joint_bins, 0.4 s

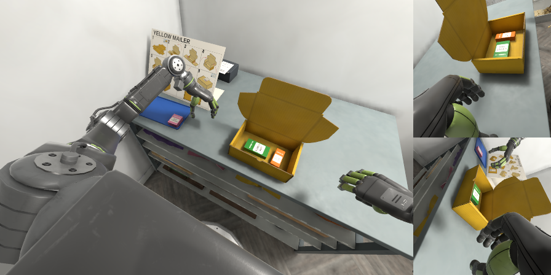R joints 1 37 11 123 70 -80 -64, 418 -265 132, 45 -2 -89, 25 96 11, 30, tips 14 24 124, 21 69 125, 4 69 125, -13 70 122, -27 72 109. L joints 39 44 -25 81 83 -87 -37, 493 282 108, -21 -8 -97, -56 83 5, 68, tips 15 -6 125, 21 -88 125, 4 -89 125, -12 -89 122, -27 -88 110. Torso joints 447. Base. Head 29 54. Camera 86 36 606, 51 29 -81, 49 -87 0

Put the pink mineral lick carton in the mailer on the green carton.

128 128 128 128 128 128 128 80 128 128 128 128 128 128 128 128 128 128 128 128 128 128 128 114 141 145 108 154 126 40 181 128 128 128 128 128 128 128 128 128 128 128 128 128 128 128 128 128 128 128 128 128
